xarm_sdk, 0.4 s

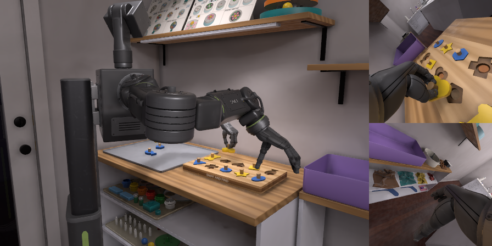R 402 -399 218, 0 0 -100, 85 -52 0, 81, tips 13 -10 103, 18 89 104, 3 90 105, -11 90 102, -24 88 86. L 585 209 111, -1 1 -100, -38 92 1, 9, tips 13 -28 104, 20 -49 105, 6 -50 105, -8 -35 47, -18 -35 43. Base. Camera -88 -1034 480, 33 93 -18, 94 -33 -1
right.set_servo_cartesian([401.9, -399.2, 218.1, -179.9, -0.3, 58.5])
right.set_gripper_position(850)
right.move_thumb(12.6, -10.4, 103.3)
right.move_index(17.7, 89.0, 104.3)
right.move_middle(3.3, 89.6, 105.3)
right.move_ring(-10.5, 89.9, 102.2)
right.move_little(-23.7, 87.8, 85.8)
left.set_servo_cartesian([584.7, 209.1, 111.5, 179.6, -0.2, -157.4])
left.set_gripper_position(95)
left.move_thumb(12.7, -27.9, 103.6)
left.move_index(20.4, -49.4, 104.9)
left.move_middle(5.8, -49.7, 104.8)
left.move_ring(-8.0, -35.3, 47.1)
left.move_little(-18.4, -35.3, 42.6)
base.move(0.0, 0.0, 0.0)

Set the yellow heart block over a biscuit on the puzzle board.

right.set_servo_cartesian([401.8, -400.1, 217.5, -179.9, -0.3, 58.6])
left.set_servo_cartesian([601.1, 137.4, 79.1, 180.0, 0.1, -178.3])
left.set_gripper_position(0)
left.move_thumb(13.5, -37.6, 100.5)
left.move_index(19.2, -43.8, 102.9)
left.move_middle(5.4, -45.1, 102.3)
left.move_ring(-8.1, -35.4, 46.9)
left.move_little(-18.1, -35.0, 42.6)
base.move(0.1, -0.1, 0.0)
